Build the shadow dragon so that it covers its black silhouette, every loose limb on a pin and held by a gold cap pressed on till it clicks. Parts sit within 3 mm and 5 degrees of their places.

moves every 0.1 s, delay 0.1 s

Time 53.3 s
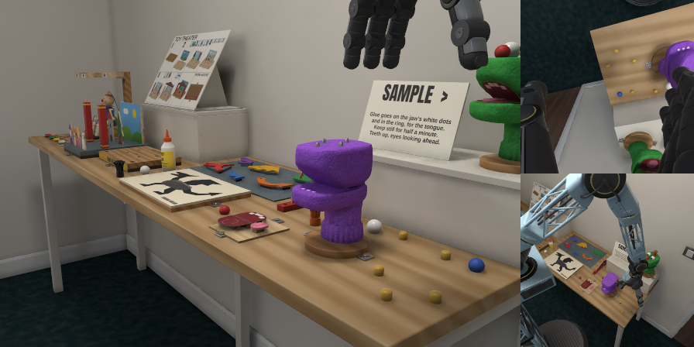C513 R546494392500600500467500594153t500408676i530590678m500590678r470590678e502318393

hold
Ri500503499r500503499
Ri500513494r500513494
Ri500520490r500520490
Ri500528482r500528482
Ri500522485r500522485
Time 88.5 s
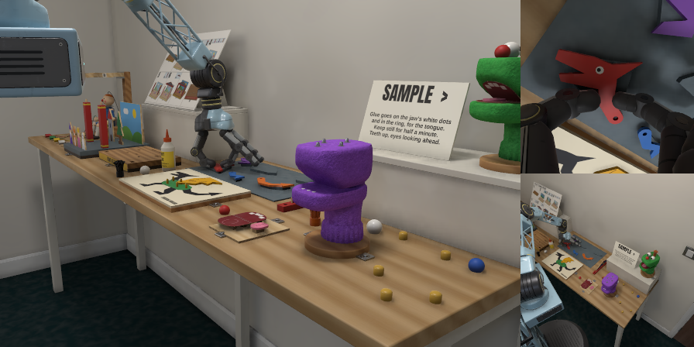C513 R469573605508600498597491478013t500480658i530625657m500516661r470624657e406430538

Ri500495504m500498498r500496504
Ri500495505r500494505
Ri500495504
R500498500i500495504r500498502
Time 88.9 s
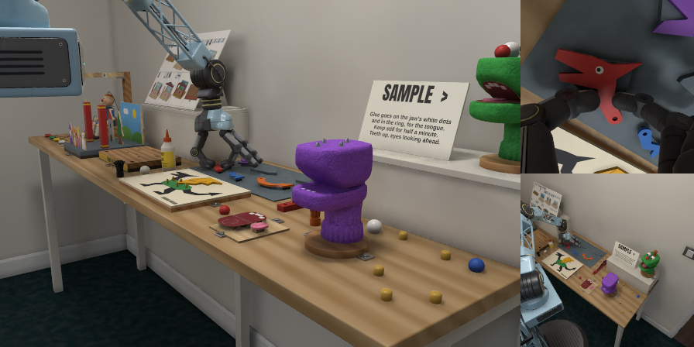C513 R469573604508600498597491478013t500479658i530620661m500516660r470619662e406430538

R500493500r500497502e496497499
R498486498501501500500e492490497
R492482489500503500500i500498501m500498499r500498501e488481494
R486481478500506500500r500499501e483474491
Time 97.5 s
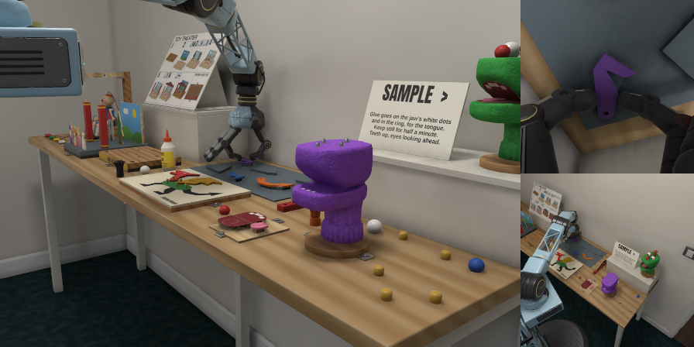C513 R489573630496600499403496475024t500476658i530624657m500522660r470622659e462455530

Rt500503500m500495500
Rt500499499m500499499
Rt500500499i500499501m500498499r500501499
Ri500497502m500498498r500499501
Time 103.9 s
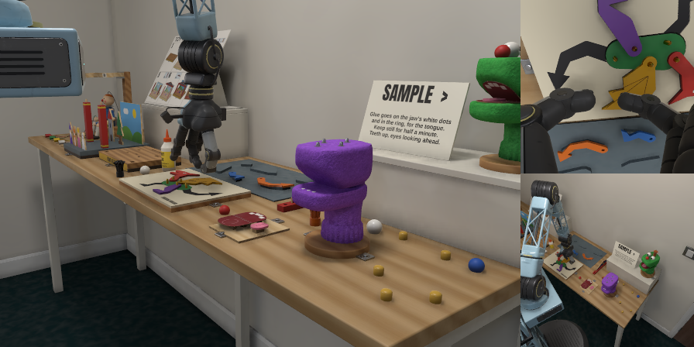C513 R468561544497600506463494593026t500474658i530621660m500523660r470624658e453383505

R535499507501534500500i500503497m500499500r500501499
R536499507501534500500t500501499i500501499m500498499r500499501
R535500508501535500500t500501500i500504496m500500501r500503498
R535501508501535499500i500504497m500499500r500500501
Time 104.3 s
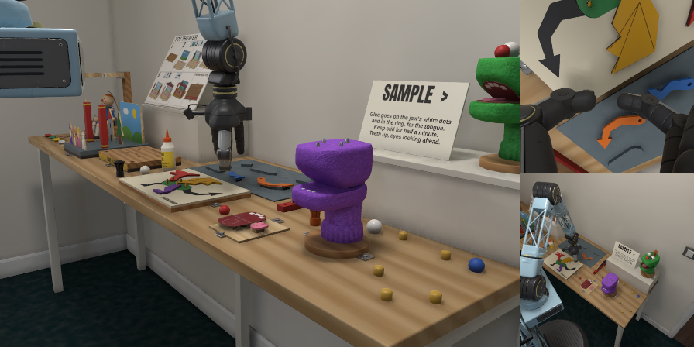C513 R483561547500600508515492599023t500475657i530620661m500521659r470624658e454386506

R535501508501534499500i500505496m500501501r500501499
R535501508501533499500
R532503507501530499500
R527505506501526499500e490514515
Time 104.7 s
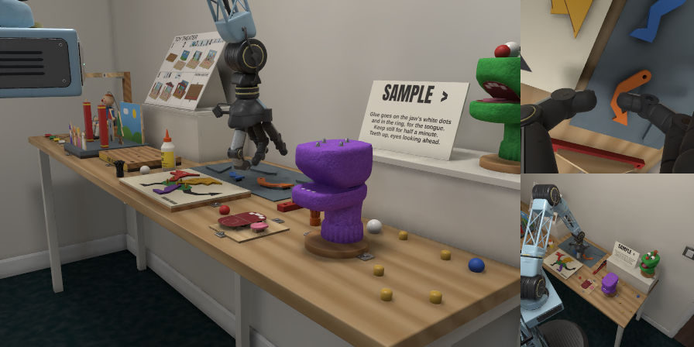C513 R498562550505600508560491580024t500475658i530623658m500522660r470624657e452391511

R519508504501519498500i500502498e492515514
R512510503500512499500
R506507501500506499500
hold
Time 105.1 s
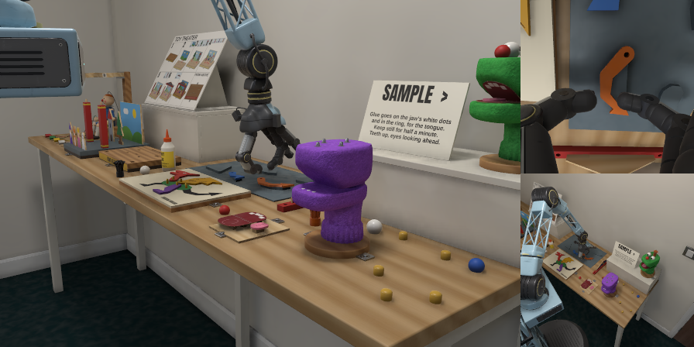C513 R504565552507600507575490565024t500475658i530623659m500522660r470625657e450397516

hold
hold
hold
R501505499
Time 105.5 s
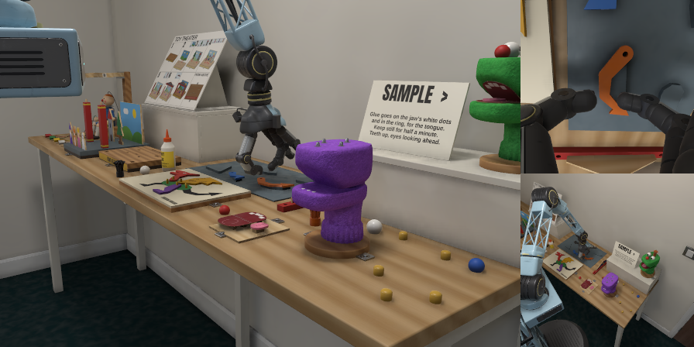C513 R504565552508599507575489565024t500475658i530623659m500522660r470625657e450396516

R502510499
R502514499
R500514499
R500511499
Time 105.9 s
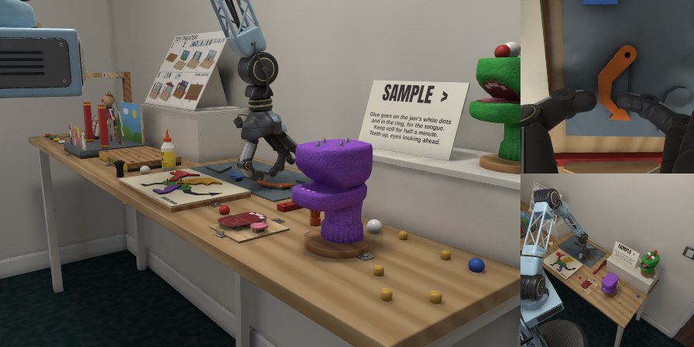C513 R505570552508599507575490565024t500475658i530623659m500522660r470625657e452399517

R501508499t500502500i500502498m500498500
R500505499t500505500m500495500
R499502500
Rt500504500m500495500
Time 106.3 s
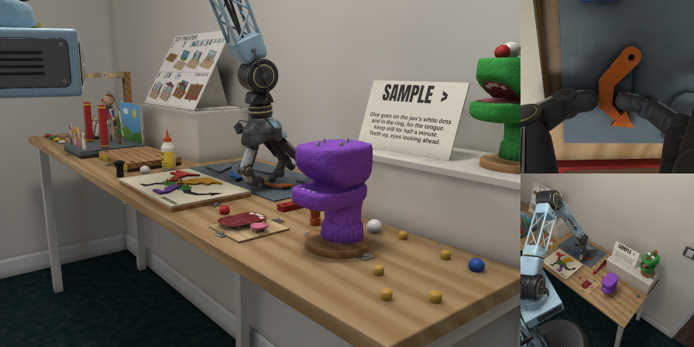C513 R505573551508599507575489565019t500478658i530622659m500519660r470625657e454402517

R500500500t500503500m500495500
Rt500503500m500495500
Rt500503500m500495500
Rt500499500m500499500
Rt500500499i500501499m500498498r500497503
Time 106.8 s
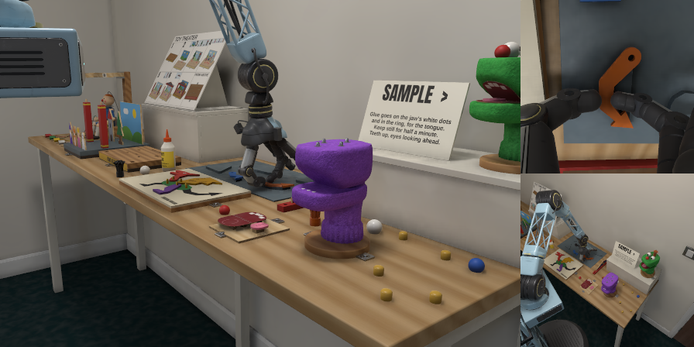C513 R505573552508599507575489565010t500481658i530622659m500514661r470625657e454402517

Ri500499500r500495505
Rt500502499i500499501m500497498r500493506
R500499500m500497499r500497503
R499493500i500501499
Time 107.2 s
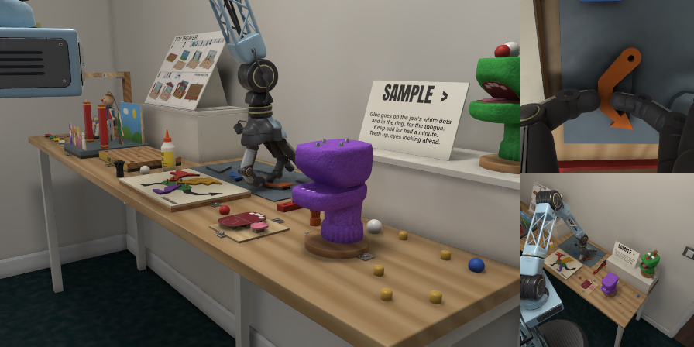C513 R505573552508599507575489565010t500480658i530619662m500514660r470617664e454402517

R498487498
R490482494500499500500r500502498
R480481489500498500500i500499501
R468485483500496500500i500497502
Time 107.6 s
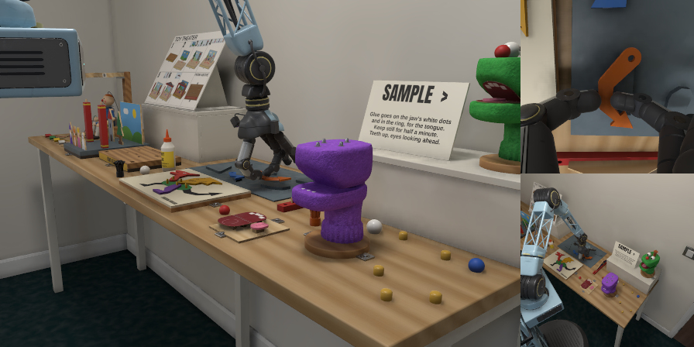C513 R500566549508599507574489566010t500480658i530619662m500514660r470617664e450395514

R458491479500495500500
R454495476500494500500i500499500
R454497476499494500500i500499501
R454499476499495501500
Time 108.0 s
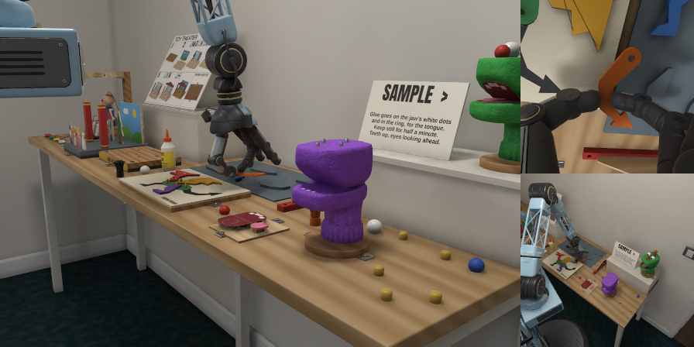C513 R484564541508599508569489572010t500480658i530616664m500514660r470615665e448387510

R454501477500495501500
R459502478500495501500
R466503482499495501500i500501499
R475507487
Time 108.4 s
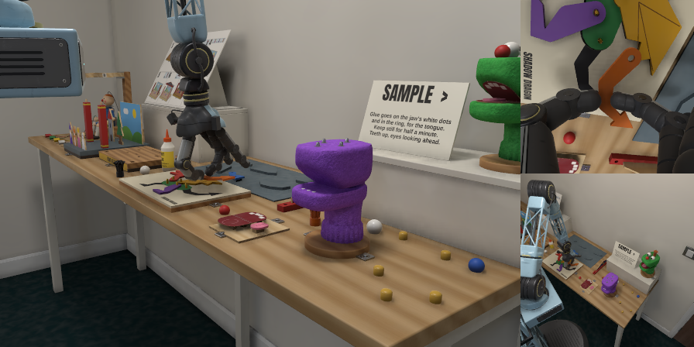C513 R466564531507599509563489577010t500480658i530616665m500514660r470615665e448382506

R484510492500498501500
R494507496i500499500
R499503499500500500500
hold
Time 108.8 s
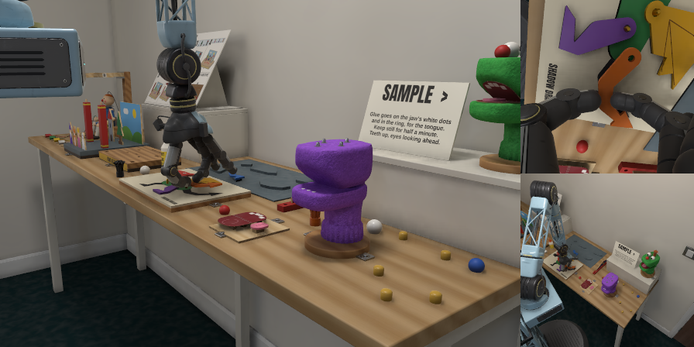C513 R460567528507599509561489578010t500480658i530615664m500514660r470615665e450384506

hold
R501501499499499501500
R501503499
R500506500499499500500
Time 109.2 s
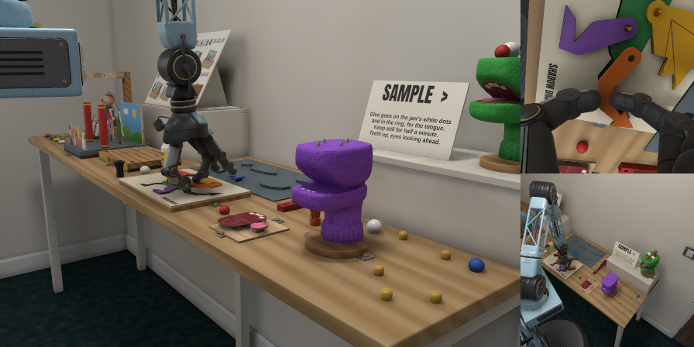C513 R460568528506600508561490579010t500480658i530615664m500514660r470615665e449384507

R500508500
R500509500
R501508500
R501505500
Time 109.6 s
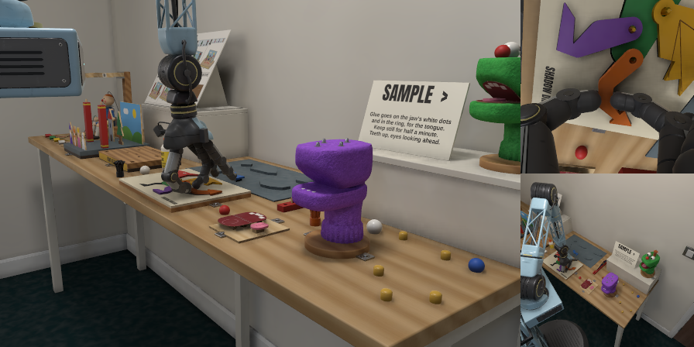C513 R460571528506600507560491579010t500480658i530615664m500514660r470615665e451388509

hold
hold
hold
R500500500500499500500
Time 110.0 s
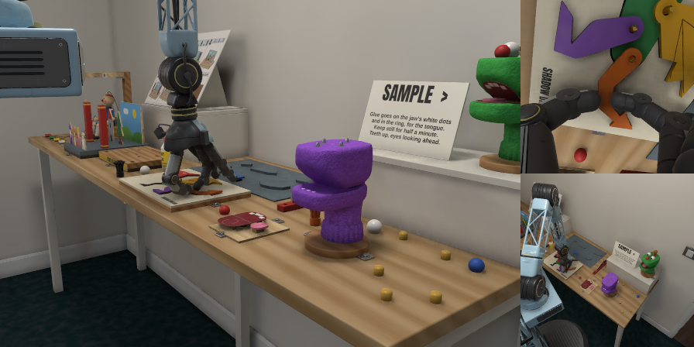C513 R460572528506600507560491579010t500481658i530615664m500514660r470615665e451388509

hold
R500500499500499500500
R500500499500498500500
hold
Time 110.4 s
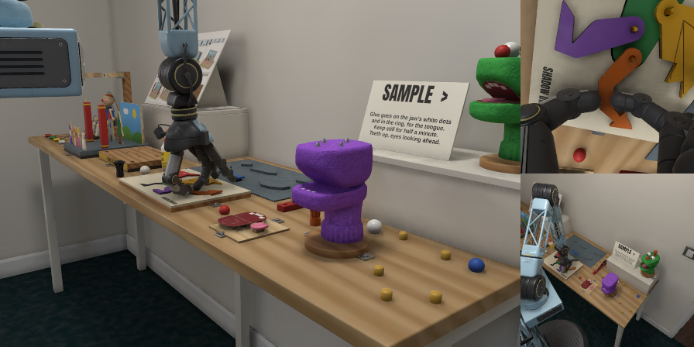C513 R460572528506600507559491580010t500481658i530615664m500514660r470615665e452388509

hold
R500499500t500501500m500499500r500502498
Rt500500501m500499500r500501500
Rt500499500m500501500
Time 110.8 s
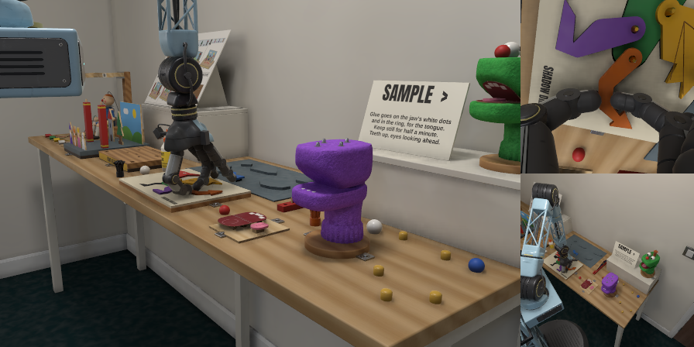C513 R460572528506600507558491581010t500481658i530615664m500514661r470614666e452388509

Rr500502499
Rt500498500m500502500r500501500
Rt500496500i500504497m500506500r500504497
Rt500496500i500507495m500507500r500506495
Ri500507495r500508493
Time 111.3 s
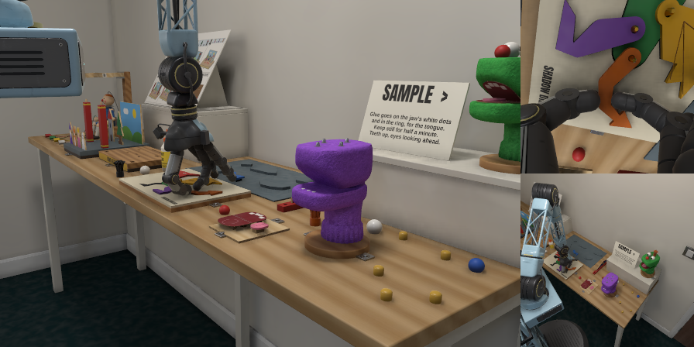C513 R460572528506600507558491581014t500479658i530616664m500516661r470615665e452388509

Rt500499500i500506496
R500498500r500504496
R500493500i500502498r500505496
R501487502
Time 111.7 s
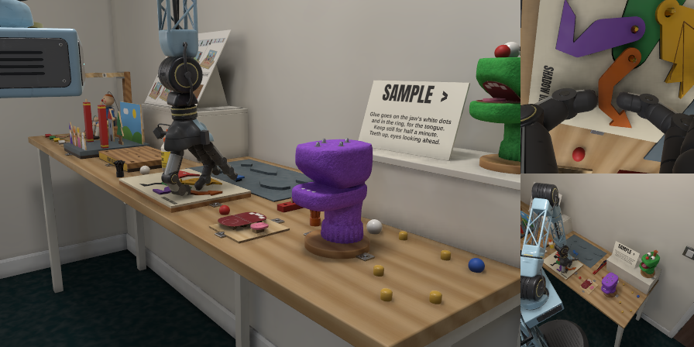C513 R460571528506600507558491581022t500476658i530623658m500521661r470620661e451387509

R505481510
R510480520501499500500i500504496
R517485533501498499500m500500499
R522490542500498499500e472504514
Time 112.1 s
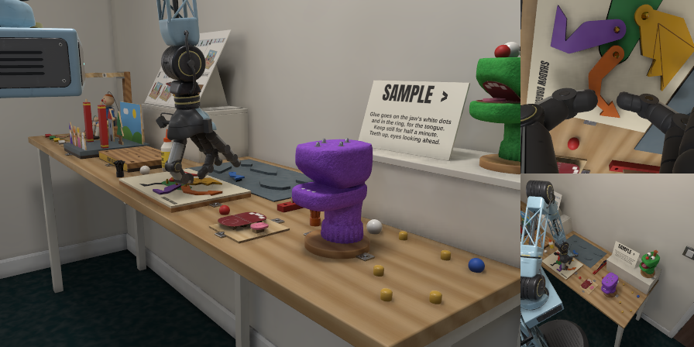C513 R462565533506600508558490581022t500476658i530622660m500521661r470625657e445382507

R523495547500498500500e476511518
R524497549501497500500e484516517
R525499548501497499500
R524500547502498499500
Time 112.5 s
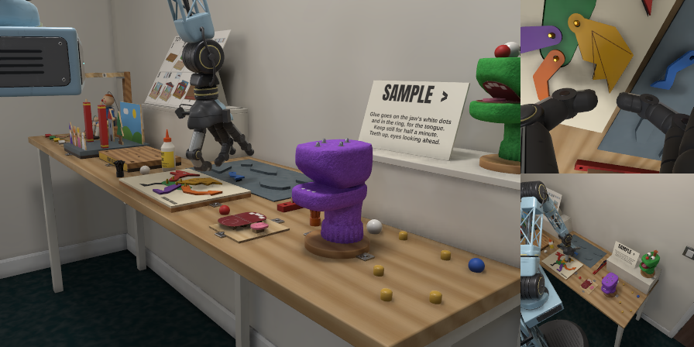C513 R472562552505599508555490583022t500476658i530622660m500521660r470625657e436387514

R520503542502498499500
R519504535501498499500
R513507525
R507510515501499500500
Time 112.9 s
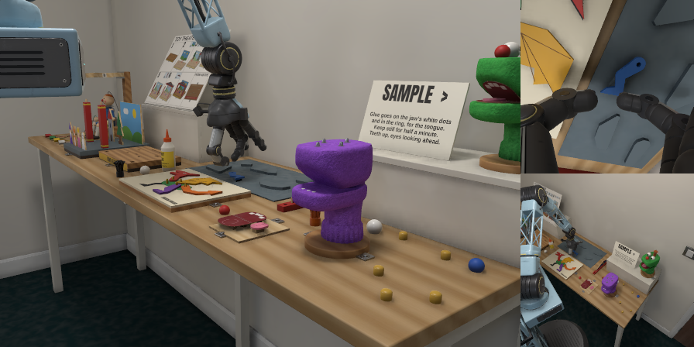C513 R482563572506599509552489585022t500476658i530622660m500521660r470625657e434397521

R503507506
R501502501
hold
hold
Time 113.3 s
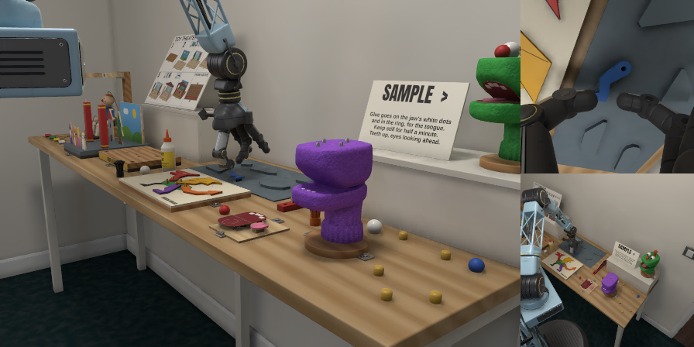C513 R483565575506599510551489585022t500476658i530622660m500521660r470625657e435399522

R501500500
hold
R500502499
R501507499500501499500
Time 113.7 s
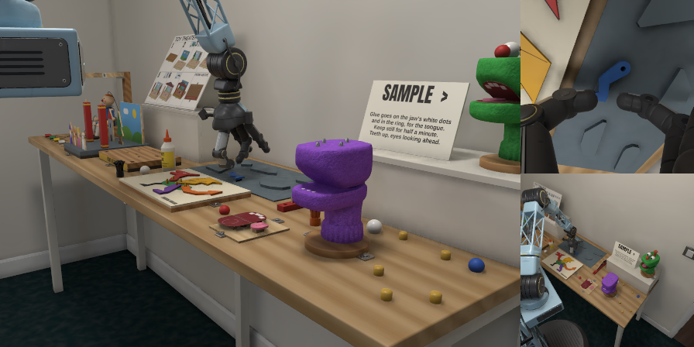C513 R483565575506599510551488585022t500476658i530622660m500521660r470625657e436399522

R502512499
R501514500
R501513500
R500510500
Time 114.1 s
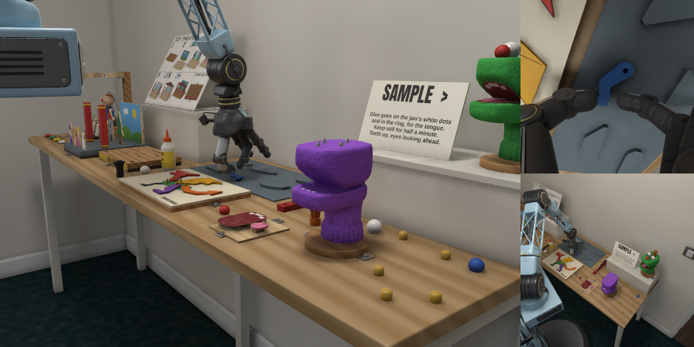C513 R484570575507599510552488585022t500476658i530622660m500521660r470625657e437404524

R499506499t500504499i500503497m500497500
R499503499t500505499m500495500
R500501499
Rt500504500m500495500
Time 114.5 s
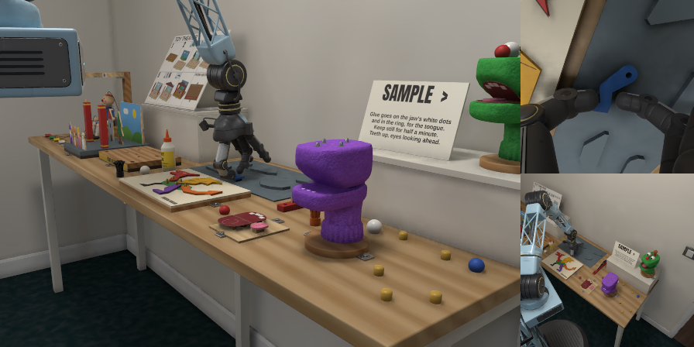C513 R484573575507599510552488585018t500478658i530621660m500519660r470625657e438405525

R500500500t500503500m500495500
Rt500503500m500495500
Rt500504500m500495500
Rt500499500m500499500
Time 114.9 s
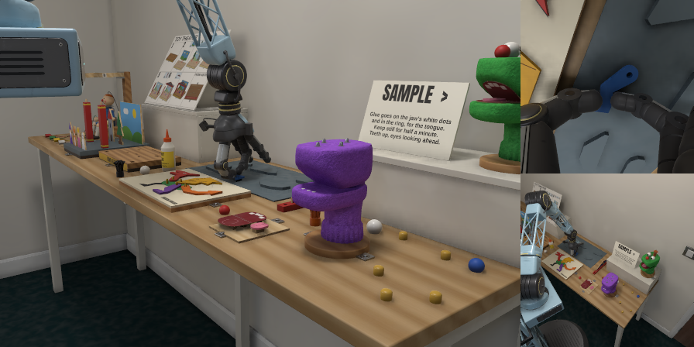C513 R484573575507599510552488585009t500482658i530621660m500514660r470625657e438405525

Rt500500499i500502498m500498498r500497502
Ri500500499r500496504
Rt500502499i500499500m500497499r500494505
R500496499r500494505
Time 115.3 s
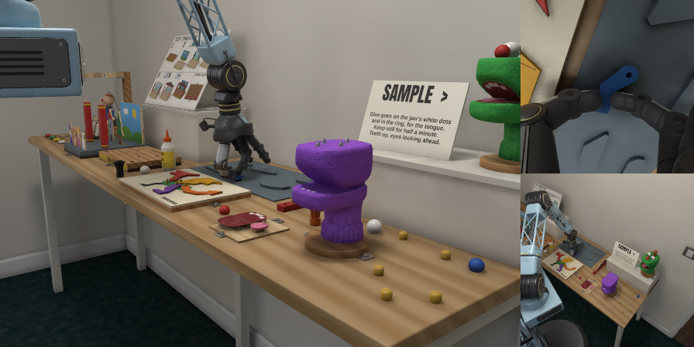C513 R484573575507599510552488585009t500482658i530619662m500513660r470622659e438405525

R499489499500501500500i500502498r500496503
R494483497500506500500r500497502
R485481494500514500500
R476484490500522500500
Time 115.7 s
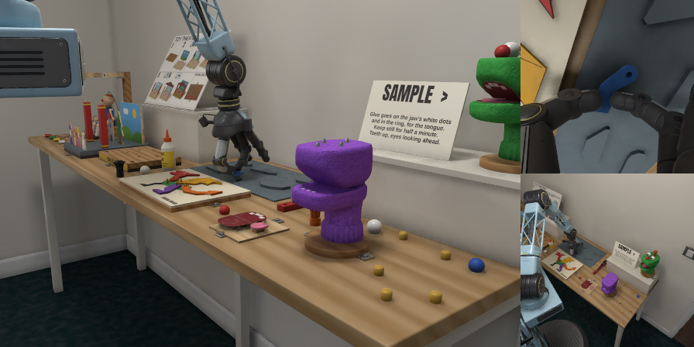C513 R482568574507599510557488581008t500482658i530615666m500513661r470617664e432400523

R468489487500529500500e449491503
R465493485500533500500e441496504
R463496484499534500500e440501503
R463498484499534500500e440504502
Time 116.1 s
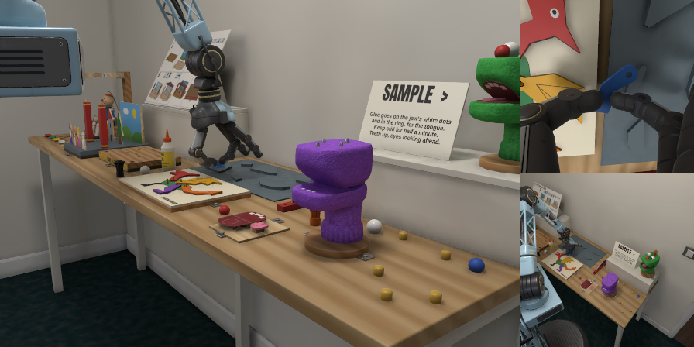C513 R468563568510599507587488549008t500482658i530614666m500513661r470616664e410397524

R463499484499534500500
R462500484499534500500
R463500484499534499500
R464500484499534499500
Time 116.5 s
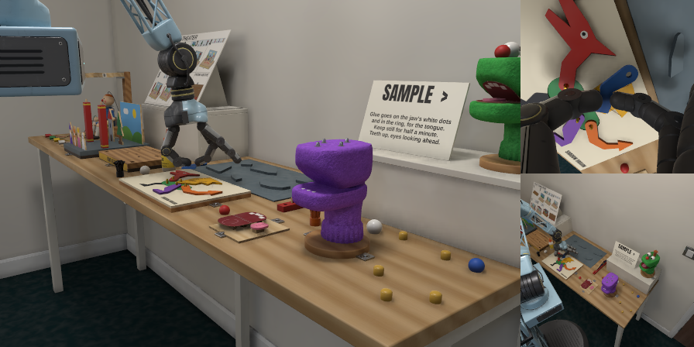C513 R454563562512599501599488506008t500482658i530614666m500513661r470616664e392399524

R464501484499534500500
R466502486500532500500e456512492
R470503487500528500500e462512492
R476506490500522500500
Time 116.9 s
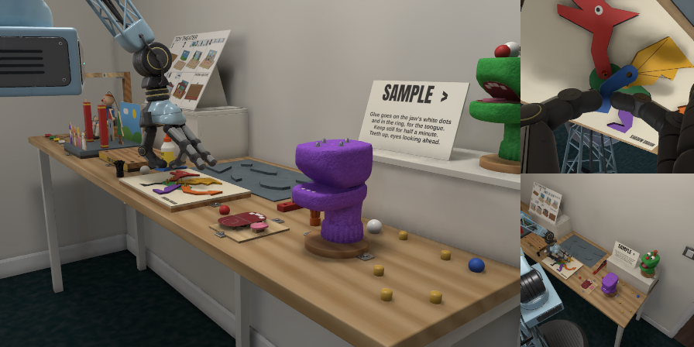C513 R439563555511599495589488457008t500482658i530614666m500513661r470616664e371403521

R484510493499516500500
R492509495499509500500
R496505498
hold
